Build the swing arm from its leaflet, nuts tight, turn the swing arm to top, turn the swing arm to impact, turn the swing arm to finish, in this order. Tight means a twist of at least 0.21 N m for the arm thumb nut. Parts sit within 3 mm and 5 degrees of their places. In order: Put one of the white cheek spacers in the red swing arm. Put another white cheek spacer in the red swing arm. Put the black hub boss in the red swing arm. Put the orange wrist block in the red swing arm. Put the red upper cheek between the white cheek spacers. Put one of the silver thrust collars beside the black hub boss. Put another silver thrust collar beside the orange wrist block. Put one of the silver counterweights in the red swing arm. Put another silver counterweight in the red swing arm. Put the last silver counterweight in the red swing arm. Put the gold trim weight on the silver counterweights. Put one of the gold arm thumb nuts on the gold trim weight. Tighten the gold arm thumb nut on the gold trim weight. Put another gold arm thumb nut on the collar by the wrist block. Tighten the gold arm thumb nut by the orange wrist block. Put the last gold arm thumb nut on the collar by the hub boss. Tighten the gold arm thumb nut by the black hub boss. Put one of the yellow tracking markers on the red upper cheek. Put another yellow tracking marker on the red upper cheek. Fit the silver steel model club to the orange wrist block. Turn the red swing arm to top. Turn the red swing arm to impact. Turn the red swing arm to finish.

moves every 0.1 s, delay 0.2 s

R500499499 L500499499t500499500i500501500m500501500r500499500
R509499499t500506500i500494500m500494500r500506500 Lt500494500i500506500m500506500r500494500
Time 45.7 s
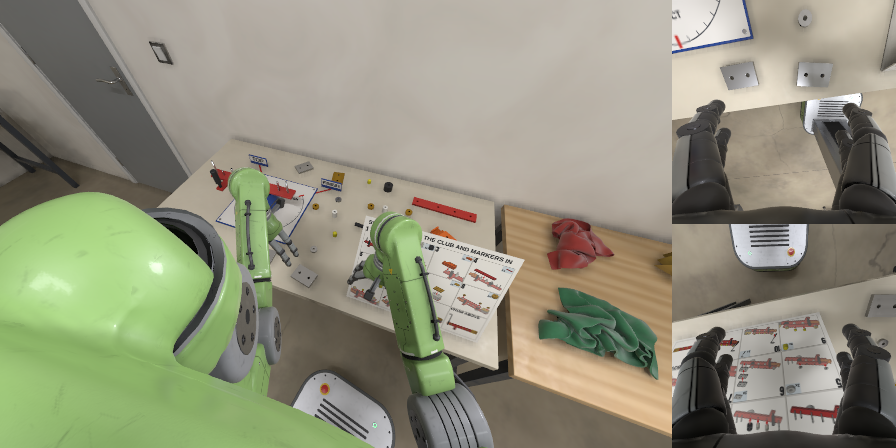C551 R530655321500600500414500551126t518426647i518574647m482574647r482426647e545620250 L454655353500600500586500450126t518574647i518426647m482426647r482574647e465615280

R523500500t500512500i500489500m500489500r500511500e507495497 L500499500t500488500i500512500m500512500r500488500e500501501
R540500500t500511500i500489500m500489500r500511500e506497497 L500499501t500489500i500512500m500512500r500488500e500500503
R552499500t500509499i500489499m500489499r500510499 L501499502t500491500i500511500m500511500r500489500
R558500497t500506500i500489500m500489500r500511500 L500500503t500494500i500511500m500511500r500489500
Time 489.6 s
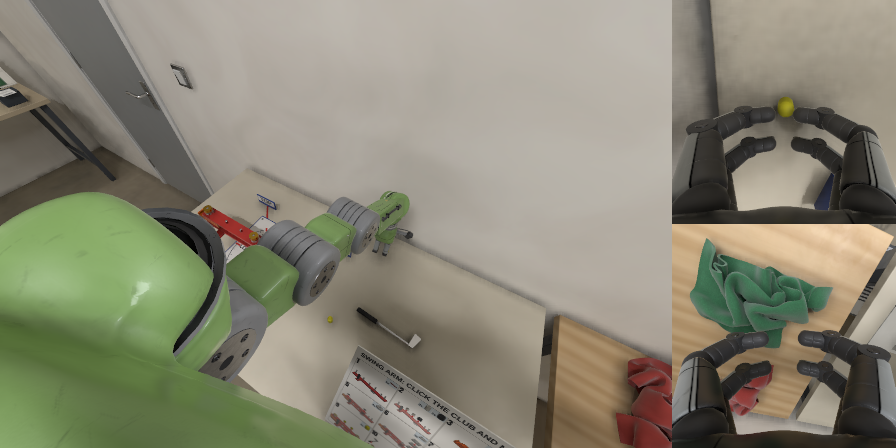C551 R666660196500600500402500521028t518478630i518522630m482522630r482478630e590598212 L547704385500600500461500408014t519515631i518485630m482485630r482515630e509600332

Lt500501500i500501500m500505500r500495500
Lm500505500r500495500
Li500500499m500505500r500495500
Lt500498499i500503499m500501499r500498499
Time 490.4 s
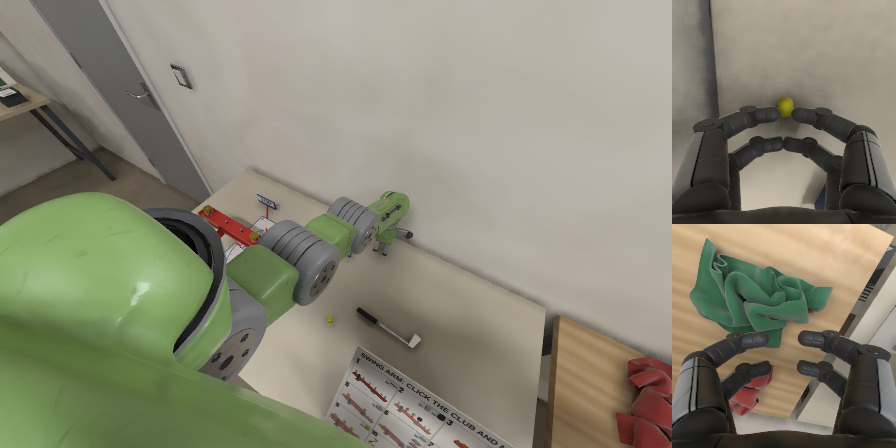C551 R666660196500600500402500521028t518478630i518522630m482522630r482478630e590598212 L547704385500600500461500408009t519514631i518489630m482493630r482506630e509600332

Lt500496499m500504498
Lm500505498
Li500502500r500495498
hold
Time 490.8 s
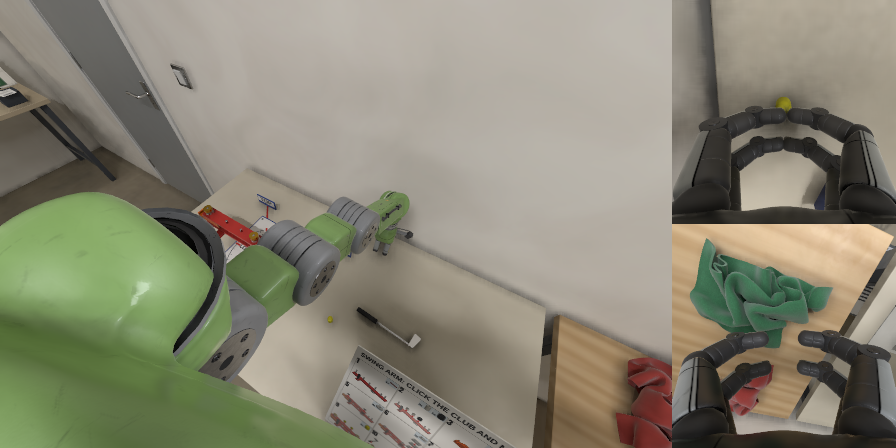C551 R666660196500600500402500521028t518478630i518522630m482522630r482478630e590598213 L547704385500600500461500408000t519510629i518494628m482494630r482506630e509600332

Lt500498499
Lm500506497r500494497
hold
Li500502500
hold
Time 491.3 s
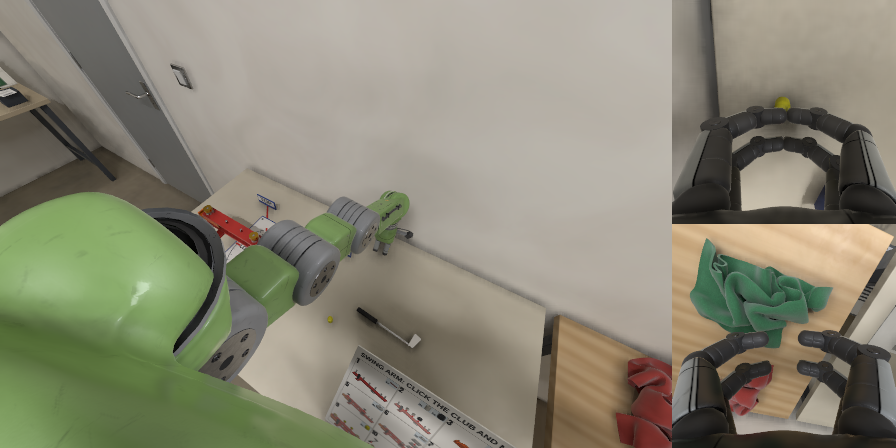C551 R666660196500600500402500521028t518478630i518522630m482522630r482478630e590598212 L547704385500600500461500408000t519509629i518496628m482494630r482506630e509599332

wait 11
Le499503498
Le498506496
Le497509495
Lt500499500i500499501m500503498r500497498e496509494
L498499498t500504501i500493502m500496500r500504500
L498498498t500509502i500486503m500488501r500512501
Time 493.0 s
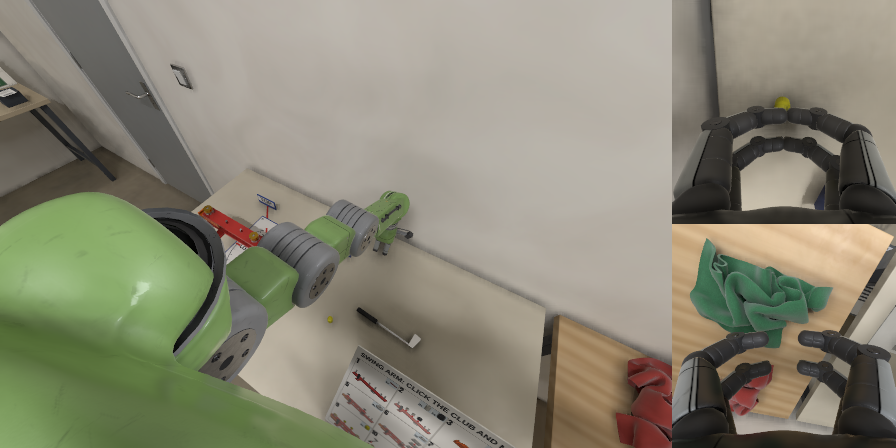C551 R666660196500600500402500521028t518478630i518522630m482522630r482478630e590598213 L547704385500600500461500408000t519509629i518496628m482494630r482506630e508602331

Lt500510501i500485503m500487500r500513500e496508495
L498498499i500486502
L498498499i500489502m500495500
L498492499i500491502
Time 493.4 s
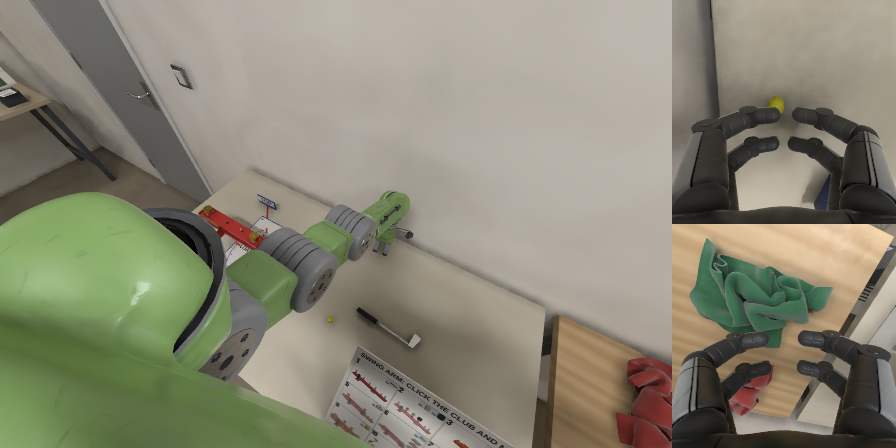C551 R666660196500600500402500521028t518478630i518522630m482522630r482478630e590598212 L547704385500600500461500408017t519518631i518485629m482483630r482516631e507605329

L498483499i500494502r500501500
L498474498501497500500i500500501
L498468497501493500500i500504500
L498474495500490500500
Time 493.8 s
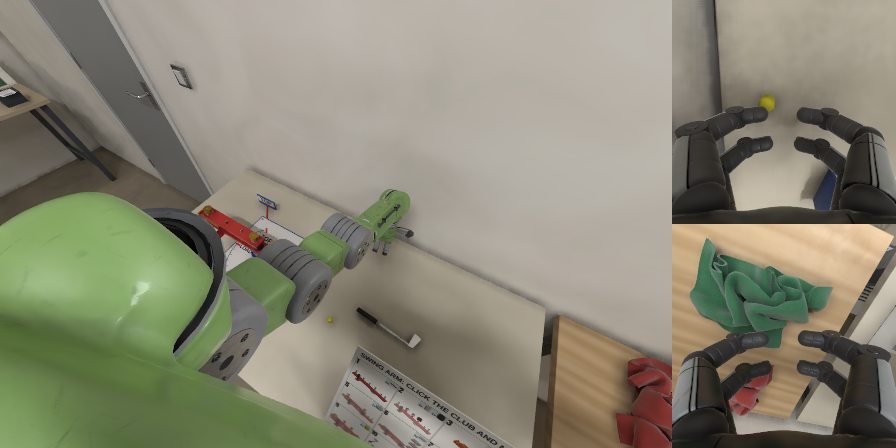C551 R666660196500600500402500521028t518478630i518522630m482522630r482478630e590598212 L547700385500600500462500408029t519520630i518475631m482480630r482520630e504609325

L498483497499489500500
L498495498499491500500
L498504499
L498507499500498500500i500501500
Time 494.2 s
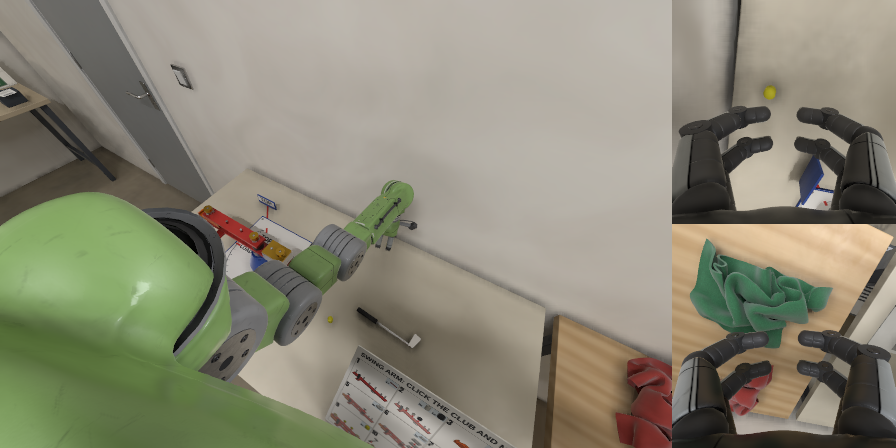C551 R666660197500600500402500521028t518478630i518522630m482522630r482478630e590598213 L547691384500600501475501403025t519520630i518479631m482480630r482520630e503610323

hold
L499499499
hold
hold
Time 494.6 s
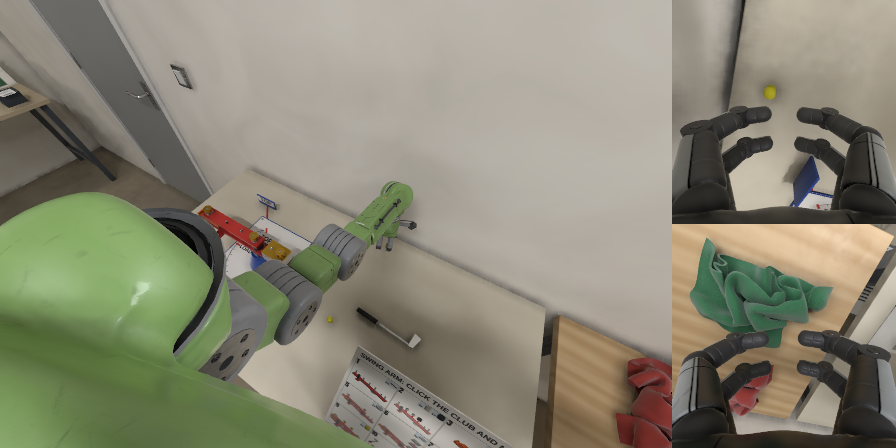C551 R666660196500600500402500521028t518478630i518522630m482522630r482478630e590598212 L547693383500600501478501403024t519520630i518480631m482480630r482520630e503611322

hold
L502507506
L504515512499499500500
L505517513
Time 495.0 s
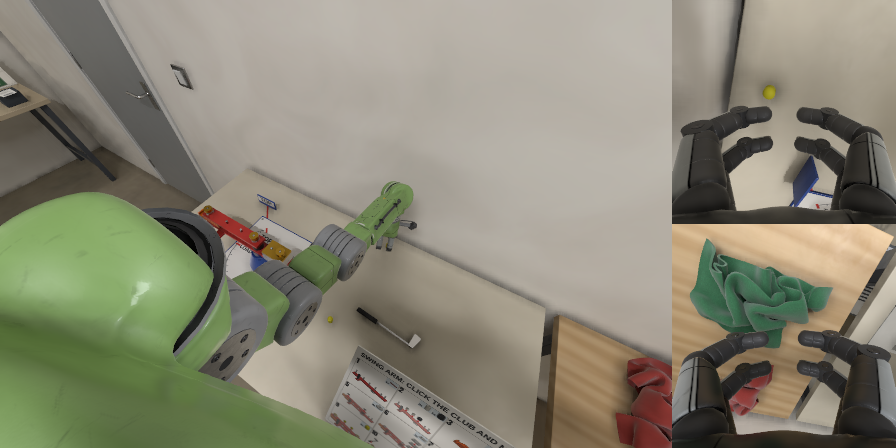C551 R666660196500600500402500521028t518478630i518522630m482522630r482478630e590598213 L547693384500600501478501403024t519520630i518480631m482480630r482520630e504610324

L502512507
hold
hold
hold
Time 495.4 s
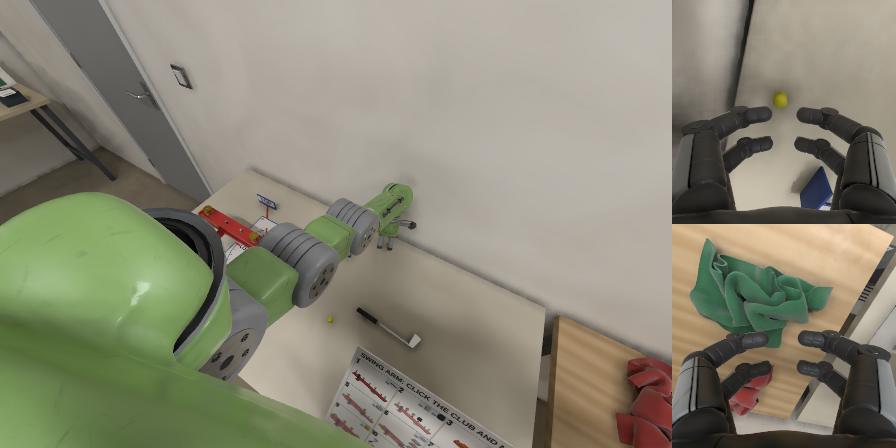C551 R666660196500600500402500521028t518478630i518522630m482522630r482478630e590598212 L548700387500600500478499402024t519520630i518480631m482480630r482520630e508600331

hold
L498499499
L498500499500500500500
hold
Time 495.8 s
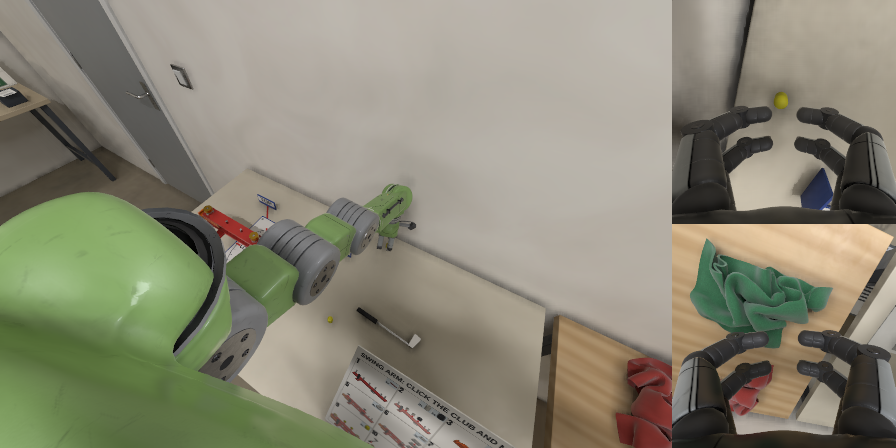C551 R666660196500600500402500521028t518478630i518522630m482522630r482478630e590598213 L549699388500600500478500402024t519520630i518480631m482480630r482520630e509600332

Lt500499500i500502500m500501500r500499500
L498498499t500495500i500505500m500505500r500495500
Li500505500
L498498499t500496500i500505500m500505500r500495500
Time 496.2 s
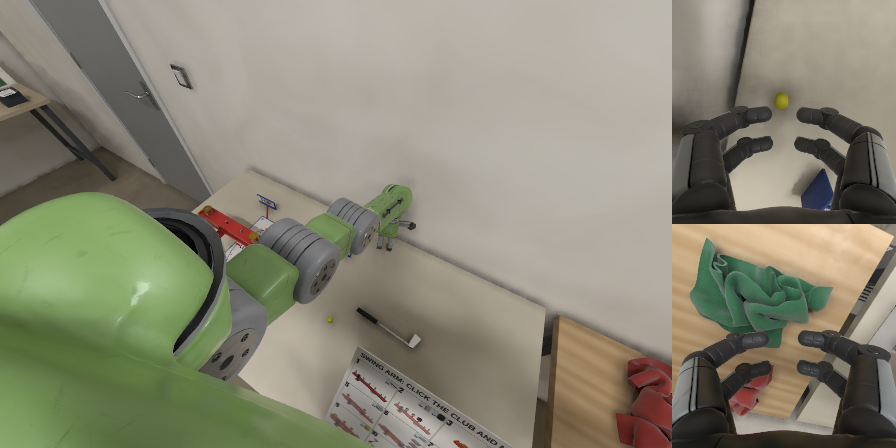C551 R666660196500600500402500521028t518478630i518522630m482522630r482478630e590598212 L549700388500600500478500402023t519520630i518480631m482480630r482520630e509600332

Lt500497500i500505500m500505500r500495500
Li500505500m500505500r500495500
L498499499t500497500i500505500m500505500r500495500
Lt500497500i500505500m500505500r500495500
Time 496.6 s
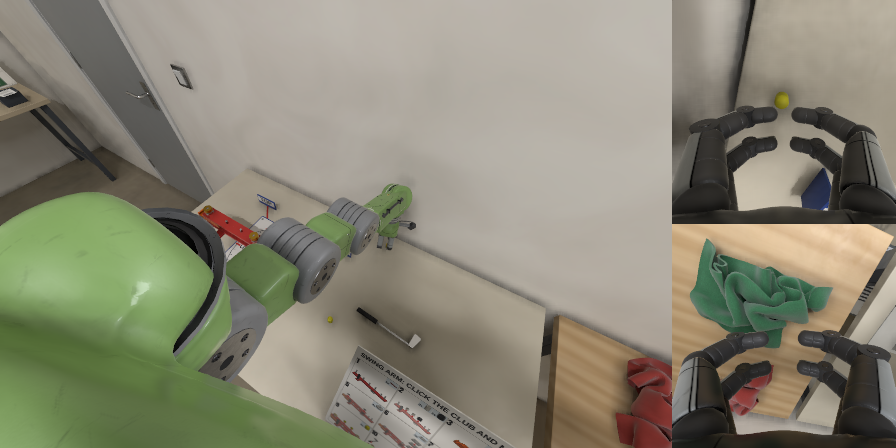C551 R666660196500600500402500521028t518478630i518522630m482522630r482478630e590598212 L549699388500600500478500402011t519514631i518487631m482487630r482513630e509600332

Lt500496500i500505500m500505500r500495500
Lt500496500i500505500m500505500r500495500
Lt500496500m500504500r500496500
Lt500496500
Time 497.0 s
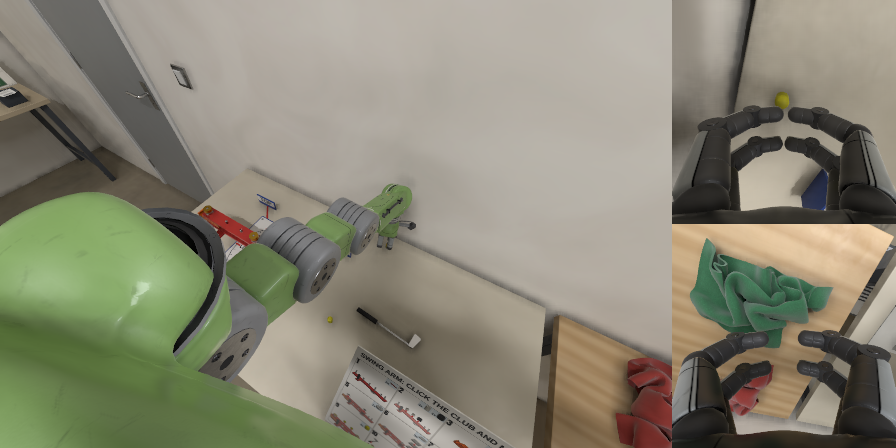C551 R666660196500600500402500521028t518478630i518522630m482522630r482478630e590598212 L549699388500600500478500402002t519510631i518492631m482492631r482508631e509600332

Lt500499499i500502498m500502498r500498498
Lt500496497i500508495m500508495r500492495
Lt500492494i500514491m500514491r500486491
Lt500489493i500517489m500518489r500482489
Lt500491494i500514490m500515490r500485490
L498498499t500499497i500504495m500505495r500495495e498507497
L498497499t500509500i500490500m500491499r500509499e497511495
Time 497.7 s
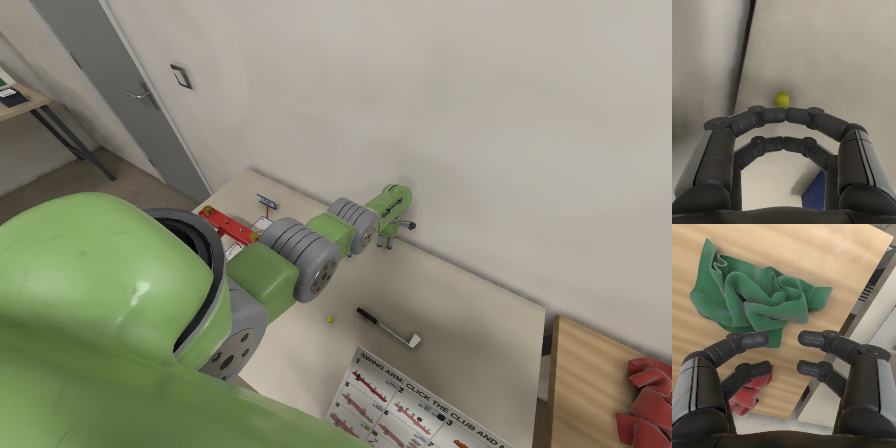C551 R666660196500600500402500521028t518478630i518522630m482522630r482478630e590598212 L549699388500600500478500402000t519507630i518496630m482494631r482506631e509600332

Lt500513502i500484501m500486500r500514500e497510495
L498497498t500511502
L498497498i500491501e499502498
L498493499e498505496
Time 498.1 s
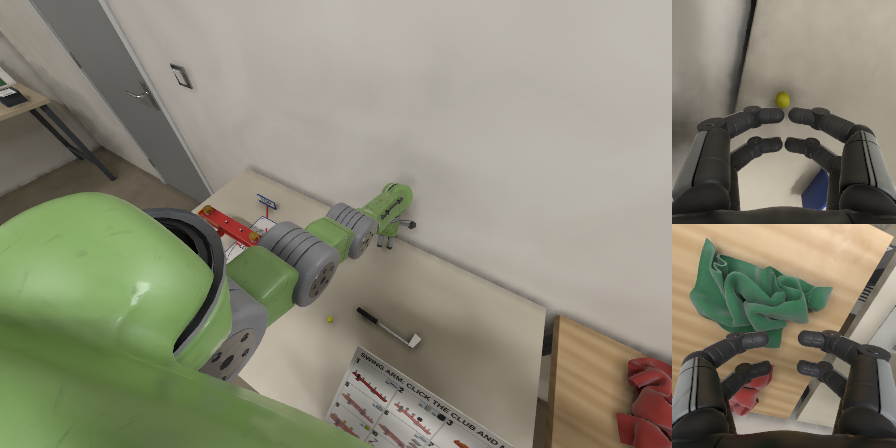C551 R666659196500600500402500521028t518478630i518522630m482522630r482478630e590598212 L549699388500600500478500402009t519514630i518489630m482488630r482512630e508603331

L498484499e494512492
L498473498500498500500m500499500e492515489
L498462498500495500500
L498460498500492500500
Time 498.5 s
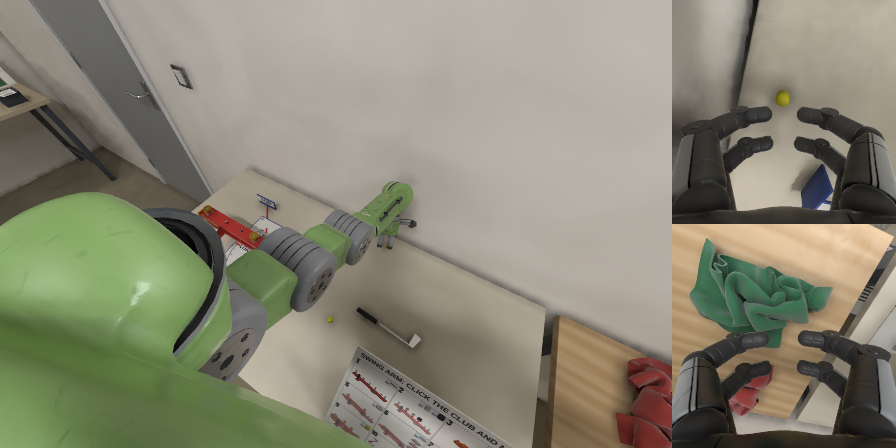C551 R666660196500600500402500521028t518478630i518522630m482522630r482478630e590598212 L549696388500600500478500402024t519520631i518480631m482481631r482519631e506608328

L498466499500490500500
L499478499499490500500
L499492499499493500500
L499501500499496500500
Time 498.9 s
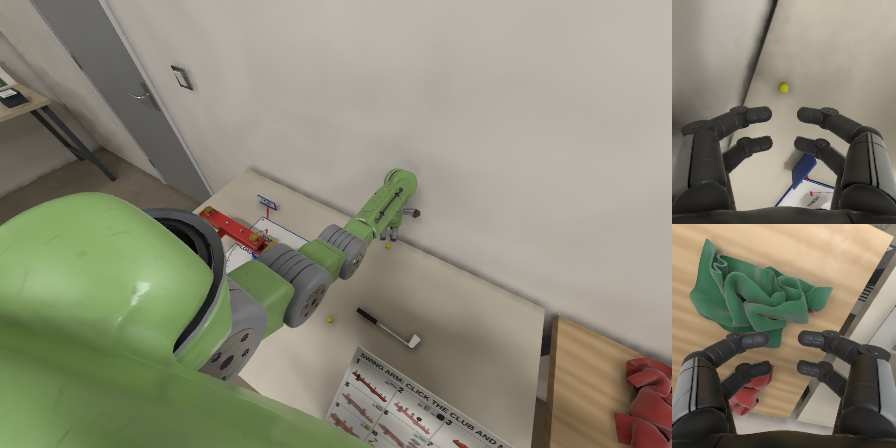C551 R666661196500600500402500521028t518478630i518522630m482522630r482478630e590599212 L549682388500600501488501401024t519520631i518480631m482480631r482520631e503614324

hold
hold
hold
hold
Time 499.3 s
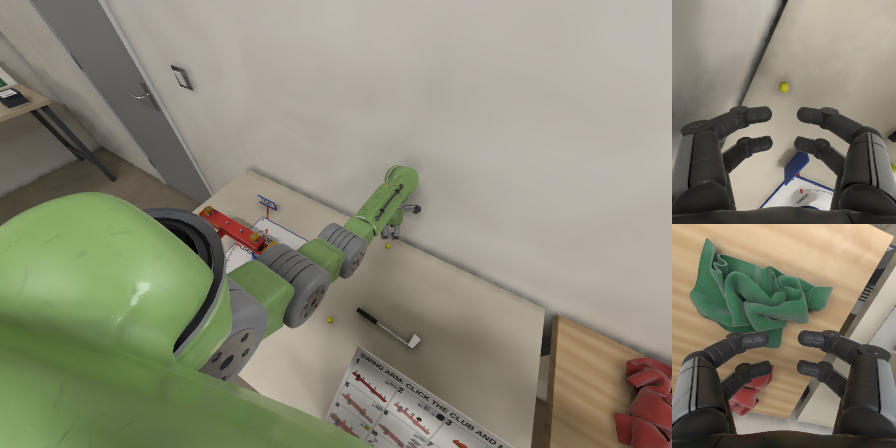C551 R666661196500600500402500521028t518478630i518522630m482522630r482478630e590599212 L549681388500600500495500400024t519520631i518480631m482480631r482520631e503613325

hold
L499499499
L498499498
hold
hold
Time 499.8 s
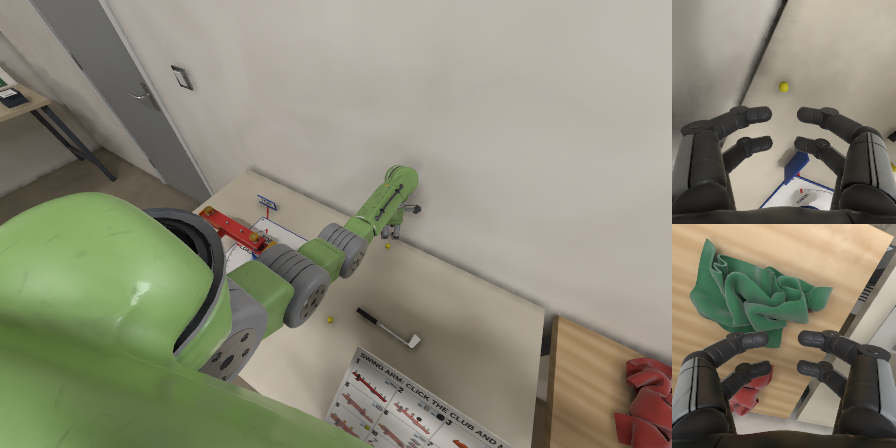C551 R666661196500600500402500521028t518478630i518522630m482522630r482478630e590599212 L549681388500600500495500400024t519520631i518480631m482480631r482520631e504613325

L499499500
hold
R498501500 L499501499
R499507500e501508500 L499507499e501506501
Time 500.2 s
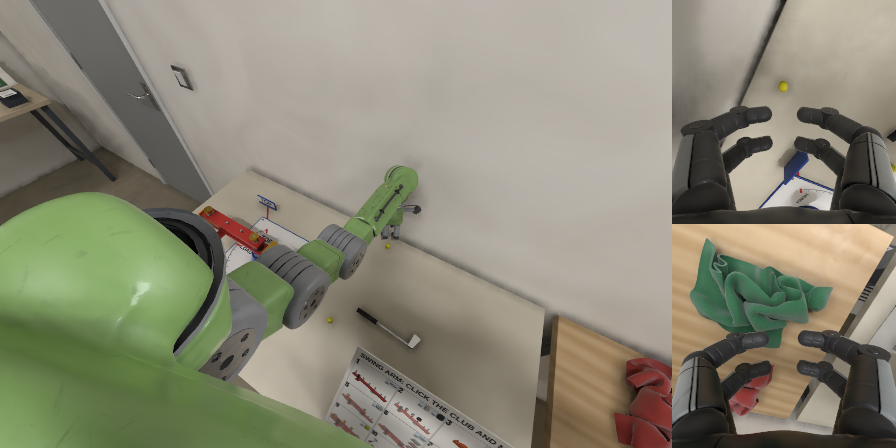C551 R666661196500600500402500521028t518478630i518522630m482522630r482478630e590599212 L549681387500600500495500400024t519520631i518480631m482480631r482520631e503613325

R499516500e501516500 L498516499e501514501
R499522500e501522500 L498523500e501519501
R499523500e500523500 L499524500e502520501
R499521499e500522500 L499521500e501521501
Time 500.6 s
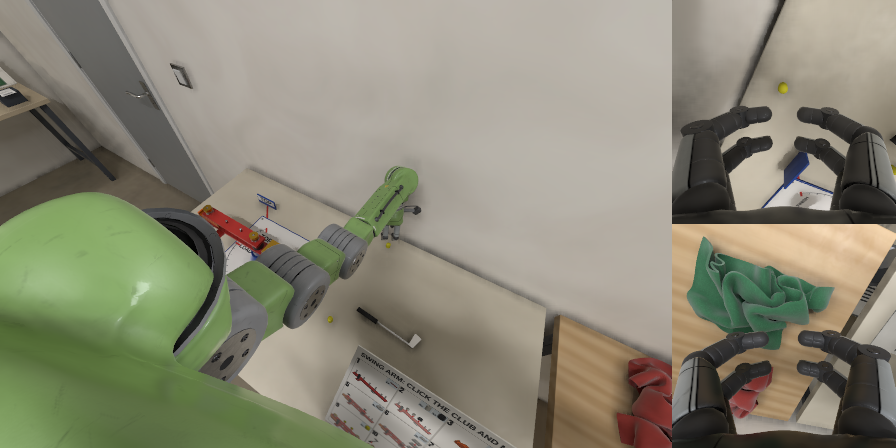C551 R666662197500600500402500521028t518478630i518522630m482522630r482478630e590599212 L549682387500600500495500400024t519520631i518480631m482480631r482520631e504613325

R498514499e500518500 L499514499e501520500
hold
hold
hold
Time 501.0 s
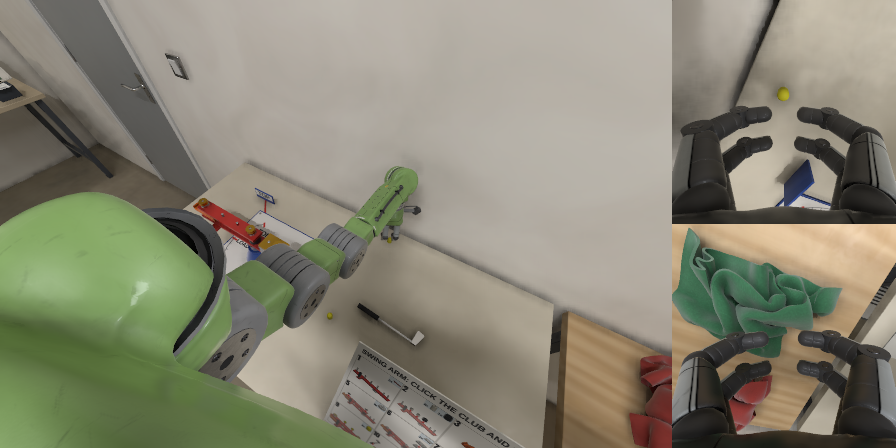C551 R666661196500600500402500521028t518478630i518522630m482522630r482478630e590599212 L549681387500600500495500400024t519520631i518480631m482480631r482520631e503613324

L498500499
R499500500
L499503500
L499514500
